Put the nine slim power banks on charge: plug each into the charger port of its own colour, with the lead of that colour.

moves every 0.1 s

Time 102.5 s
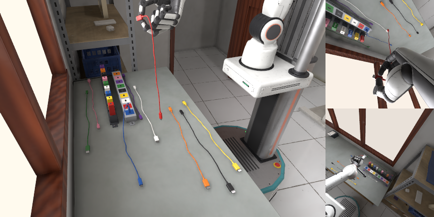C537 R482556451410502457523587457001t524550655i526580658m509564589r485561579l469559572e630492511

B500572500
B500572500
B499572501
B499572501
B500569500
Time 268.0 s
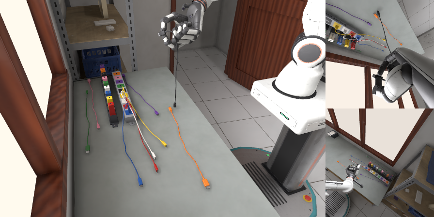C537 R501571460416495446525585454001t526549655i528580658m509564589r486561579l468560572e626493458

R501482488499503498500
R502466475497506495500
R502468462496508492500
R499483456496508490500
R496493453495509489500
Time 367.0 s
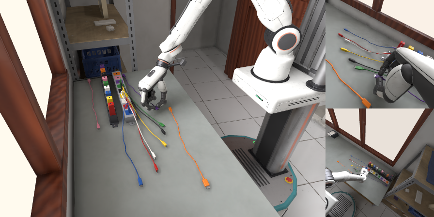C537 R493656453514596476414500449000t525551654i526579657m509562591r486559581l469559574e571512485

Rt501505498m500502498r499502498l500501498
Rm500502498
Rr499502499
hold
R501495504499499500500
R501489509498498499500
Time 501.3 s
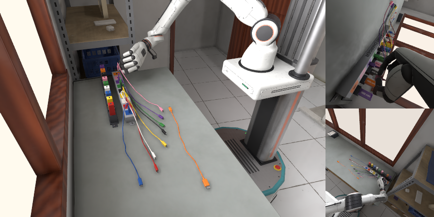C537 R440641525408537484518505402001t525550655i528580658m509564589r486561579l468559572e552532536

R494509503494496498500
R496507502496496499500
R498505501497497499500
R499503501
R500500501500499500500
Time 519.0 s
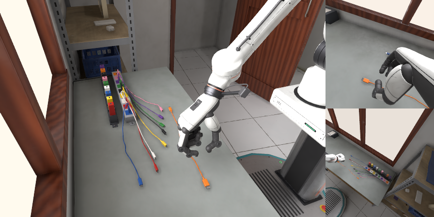C537 R534639369523593471405515474012t524543654i525590656m509562606r486557594l469556585e618501421

hold
hold
hold
hold
hold
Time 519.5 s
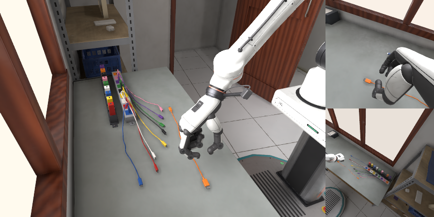C537 R535639368523593471405515474012t524543654i525590656m509562606r486557594l469556585e619501420

hold
hold
R501504501
R501509501
R500517501
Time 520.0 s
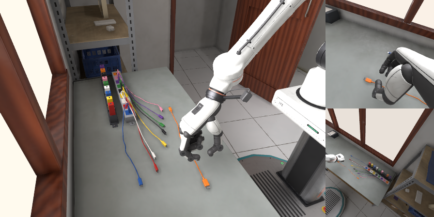C537 R535642368523593471405516473012t524543654i525590656m509562606r486557594l469556585e618502419

R500523502
R501527502
R500526502
R500519501
R500512501
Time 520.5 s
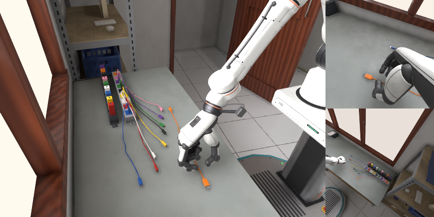C537 R535655368524593471405516473012t524543654i525590656m509562606r486557594l469556585e609508417

hold
R501500501
hold
hold
R503501493500501500500
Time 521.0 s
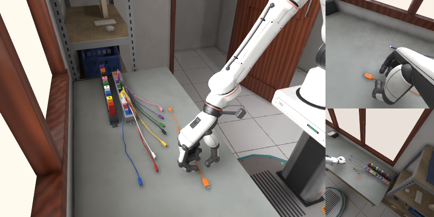C537 R535656368523593471405515474012t524543654i525590656m509562606r486557594l469556585e608508417

R505504486
R507508480500501500500
R507511478
R505511485500501500500
R502509495
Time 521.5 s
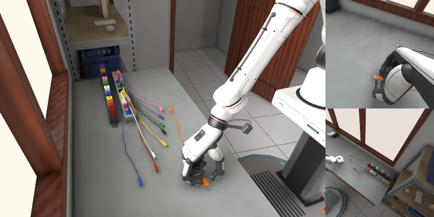C537 R538662359523593471404516476012t524543654i525590656m509562606r486557594l469556585e606511411

R500504501
hold
R501499501
hold
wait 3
R500500501
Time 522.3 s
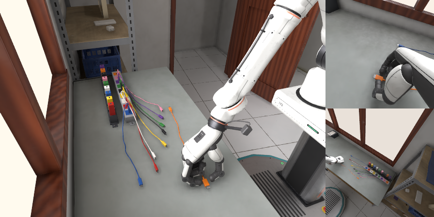C537 R538663359523593471404516476012t524543654i525590656m509562606r486557594l469556585e605512411

hold
R500500502
R501500502
R501501501
R501502501
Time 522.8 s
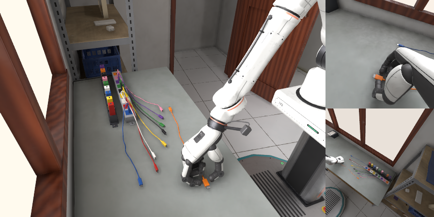C537 R537664360523593471404516476012t524543654i525590656m509562606r486557594l469556585e604512411

hold
R501502501i500501501
hold
R501499501
Ri499502502
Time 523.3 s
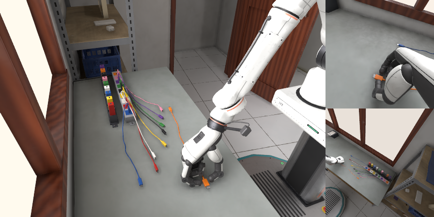C537 R537664360523593471404516476012t524543654i525589656m509562606r486557594l469556585e604513411

Ri499502502
hold
Ri499502501
Ri499503501
hold
R501499501
Rt500503500i500498501
Rt500505500i501495500
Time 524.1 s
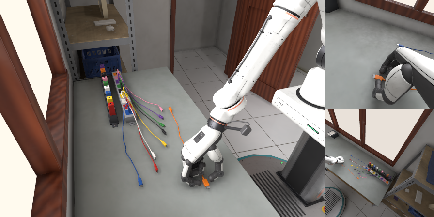C537 R537663360523593471404516476012t524543654i524591657m509562606r486557594l469556585e604512411

Ri501494499
Rt500503500i501494499
Rt500502500i500495500
Rt500502500i500495500
Rt500503500i500495500
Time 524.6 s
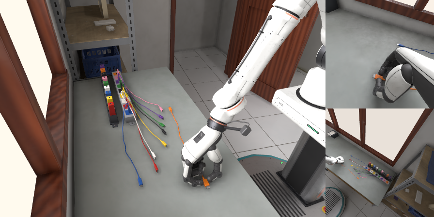C537 R537664360523593471404516476002t524549654i526582657m509562605r486557594l469556585e604512411

Rt500503500i501495500
Rt500500499i500499500
Rt501509495i502491494m500500498r500500498l501500498
Rt502518491i503483489m500499495r500500496l501501496
Rt503525486i505477484r500500496
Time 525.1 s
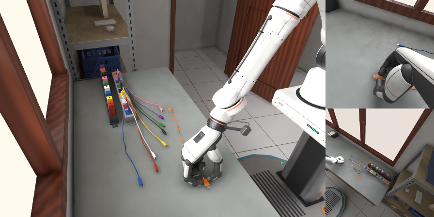C537 R537664360523593471404516476001t524549655i526580657m509562603r486557592l470556582e604512411

Rm500500495r500500496l501501496
R501497500t504527486i506476484m500500495r500500496l501501497
R501494500m500500496r500501496l500501497
R501490501m500500496r500501496l500501497
R501487501m500500496r500501496l500501497
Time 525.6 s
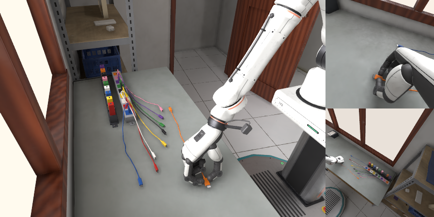C537 R537662359523593471404516476000t524549655i526580657m509562596r486558585l470558577e606511411

R501483501m500500496r500501496l500501497
R501482501m500501496r500501496l500501497
R501488501
R501496501i505476485m500502498r499502498
hold
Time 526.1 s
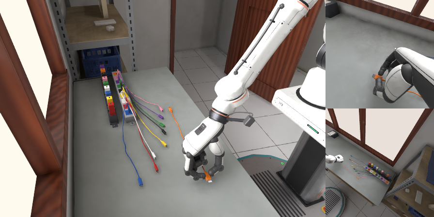C537 R537655360523593471404516476001t525549656i526580657m509563590r486560580l469560573e610508413

hold
R510497504499495501500t503523487i504478487m500500499r500501499l500500499
R519495508498490502500t502521488i503480488
R527493511498486504500t502519489i503482489
R531493512498483504500t502518490i502483490
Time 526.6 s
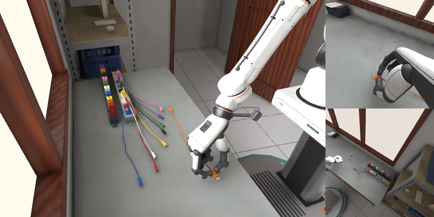C537 R544653362523593472408512463000t525550655i530580658m509564589r486561579l469560572e613505416

R532493513497482504500t502516492i499485491
R531494514496482504500
R529495520497483504500t503515493
R527494527497482503500t504514493
R524495533498482502500t505514493i499486491
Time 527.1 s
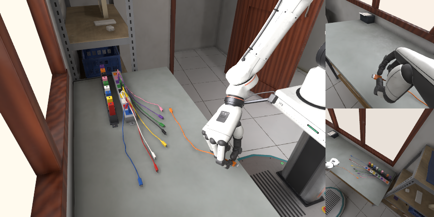C537 R560650372523594475424501435000t523551655i530580658m509564589r486561579l469560572e618501423

R522496537499481501500
R522496537499481500500
R521496536500481499500i501486492
R519496537500481498500
R516496538501481498500
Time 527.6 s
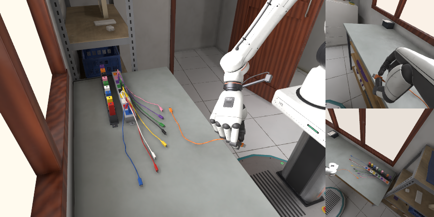C537 R572647391528594482451498413001t526549655i526580658m509564589r486561579l469560572e619501432

R512497540501481498500
R507497541501481498500
R504497542502481499500
R502497542502481499500
R502498543502480499500
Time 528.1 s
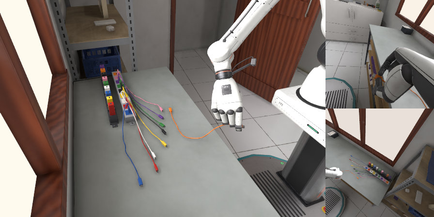C537 R576646414532594493483498401001t526549655i526580658m509564589r486561579l469560572e615503440

R502498543502481499500
R502498537502484498500
R502498529502487498500
R501499517502492499500
R500499507
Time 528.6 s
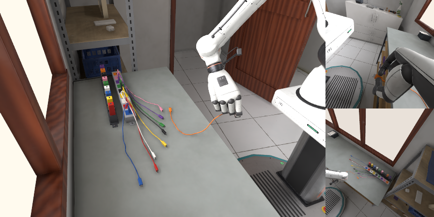C537 R577645431534594502509499400001t526549655i526580658m509564589r486561579l469560572e611506444

hold
hold
hold
hold
R501500499
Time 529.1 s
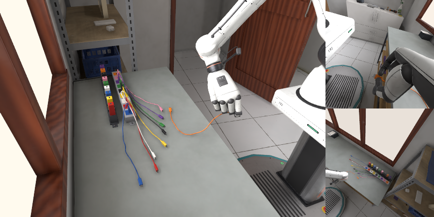C537 R577645431534594503510500400001t526549655i526580658m509564589r486561579l469560572e610507444

R500500499
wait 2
R501500500
hold
B500497500
B500490500
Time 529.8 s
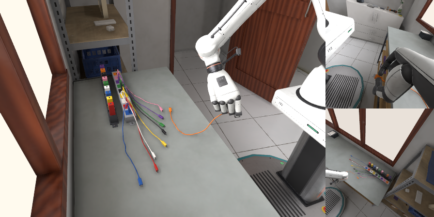C537 R577645431534594503510500400001t526549655i526580658m509564589r486561579l469560572e610507444

B500479500
R500499502499500500500t501514493 B500467500
B500457500
R500500502 B500448500
B500442500
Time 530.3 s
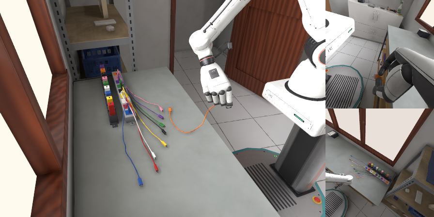C537 R571645449534594503510500400001t526549655i526580658m509564589r486561579l469560572e604507463

B500438500
B500436500
B500434500
B499435500
B499438500
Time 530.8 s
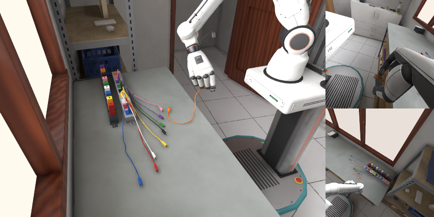C537 R560645483534594503510499400001t526549655i526580658m509564589r486561579l469560572e594507496

B500444500
B501451500
B500460500
B500470500
B500481500
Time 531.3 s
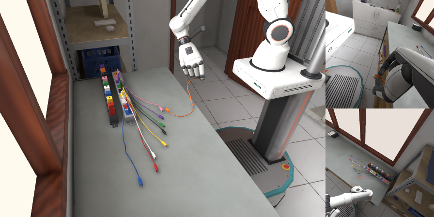C537 R553645506534594502510499400001t526549655i526580658m509564589r486561579l469560572e586507520

B500491500
hold
hold
hold
hold
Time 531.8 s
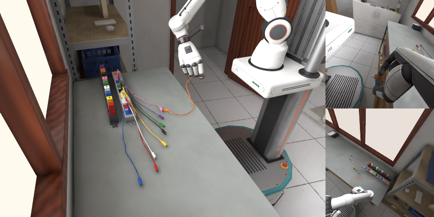C537 R552645509534594503510499400001t526549655i526580658m509564589r486561579l469560572e585507522

Rt500514493
hold
hold
R499499501502495502500
R498498502504490504500
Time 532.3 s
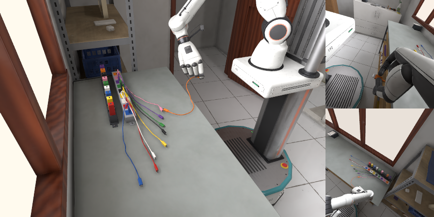C537 R552645509533594505513501401001t525549655i526580658m509564589r486561579l469560572e585507521

R496496502505487506500
R495496503506485506500
R495496504506484507500
R496497504506484507500
R496496504507484507500
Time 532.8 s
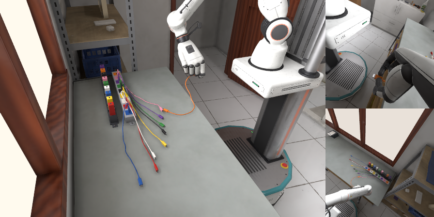C537 R548644512518596522538514409001t525549655i526580658m509564589r486561579l469560572e589504515

R496497504507484507500
R496496504506484506500
R496497504506484506500
R495496504506484507500
R496496504505483507500
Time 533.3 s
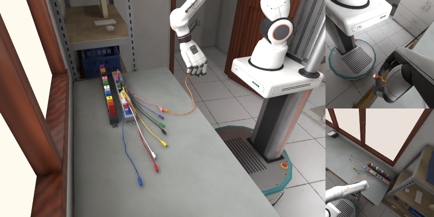C537 R544642515497593535561530427001t525549655i526580658m509564589r486561579l469560572e595500510

R496496505503483507500
R496497505501483507500
R495496506498484508500
R495496506496485509500
R495496507495486510500
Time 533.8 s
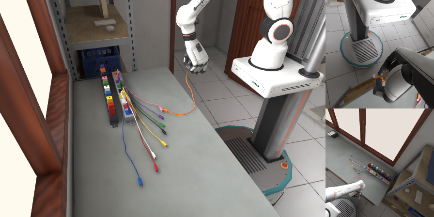C537 R540640518473591530576540448001t525549655i526580658m509564589r486561579l469560572e603497509

R495496507495486510500
R496495505496486511500
R497495504497487512500
R498495503498487513500
R498496503499486513500
